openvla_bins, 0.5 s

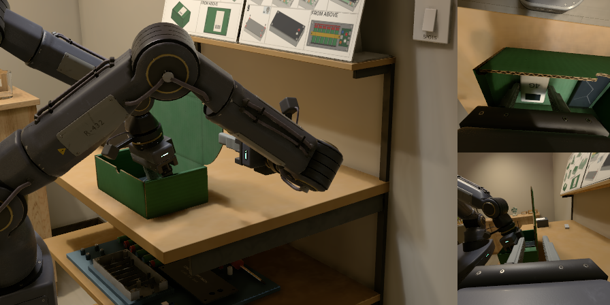R 10 -29 1234, -61 -23 76, 80 -17 58, 36. L -133 84 1353, 24 87 43, -59 -23 78, 59. Base. Camera 1287, -3 -95 -30

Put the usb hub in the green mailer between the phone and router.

128 128 128 128 128 128 85 117 55 116 127 128 129 137 128 128 128
